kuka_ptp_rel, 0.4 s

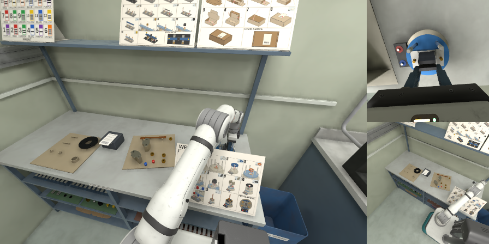R joints 112 56 64 -1 60 69, -199 -643 118, -2 1 -100, 0 -100 -1, 40. Torso joints 592. Base. Head -77 36. Camera -58 64 780, 18 -79 -59, -98 -22 0

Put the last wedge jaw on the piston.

PTP_REL {A1 0.24, A2 0.77, A3 -0.79, A4 0.85, A5 0.49, A6 -0.61}
GRIP(30.5)
